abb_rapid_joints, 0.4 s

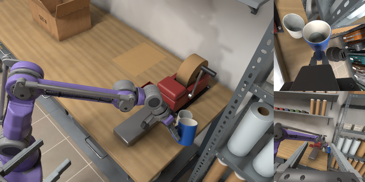R joints 45 -48 62 91 101 80, 218 -66 437, 55 83 -7, 83 -55 5, 80. L joints 7 13 98 14 53 23, 590 211 104, 50 -12 -86, 48 -78 39, 14. Torso joints 279. Camera 388 -335 954, 3 68 -73, 100 1 6
T_ROB_R: MoveAbsJ [45.1,-48.2,61.9,90.6,101.4,80.5], vmax, fine, tool0;
T_ROB_R: g_MoveTo 80.0;
T_ROB_L: MoveAbsJ [7.4,13.4,98.1,14.4,53.5,23.4], vmax, fine, tool0;
T_ROB_L: g_MoveTo 13.9;
Set_torso [279.4];

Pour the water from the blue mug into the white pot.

T_ROB_R: MoveAbsJ [45.3,-48.2,61.9,90.6,101.6,80.5], vmax, fine, tool0;
T_ROB_L: MoveAbsJ [11.1,14.2,96.4,24.6,55.9,21.0], vmax, fine, tool0;
T_ROB_L: g_MoveTo 0.1;
